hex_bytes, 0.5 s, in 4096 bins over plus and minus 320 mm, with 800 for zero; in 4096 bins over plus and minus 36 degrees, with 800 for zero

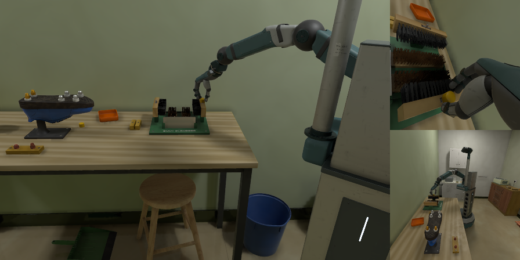R 43 392 1268, 0 100 0, -70 0 71, 32, tips 15 23 124, 21 70 126, 4 70 125. Base. Camera 522, 1 40 91, 100 -2 0

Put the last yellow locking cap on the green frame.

7CA7C76F982F7AD7ACA748007F6800800808800800807800800800800
